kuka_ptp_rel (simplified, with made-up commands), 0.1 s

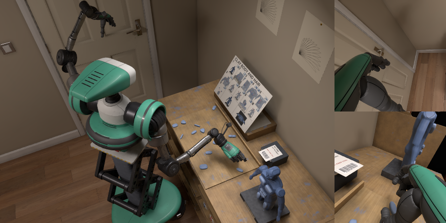R joints -13 14 26 102 138 83 -72, 266 -615 84, 16 -50 -85, -51 -78 36, 35, tips 15 12 111, 15 81 112, 7 44 74, -10 40 66, -22 39 60. L joints 107 57 -46 96 79 -115 32, 431 306 628, 0 0 -100, -100 0 0, 96, tips 15 12 123, 21 -106 124, 4 -106 125, -13 -107 122, -28 -104 102. Torso joints 330. Base. Camera -758 -822 1633, 56 37 -74, 47 -88 -9

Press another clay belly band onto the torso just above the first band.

R: PTP_REL {A1 4.67, A2 0.13, A3 0.55, A4 -3.94, A5 3.15, A6 0.51, A7 -5.45}
R: GRIP(35.3)
L: PTP_REL {A1 -0.21, A2 0.17, A3 0.02, A4 0.16, A5 0.05, A6 0.15, A7 0.01}
SET_torso({t1 1.0})
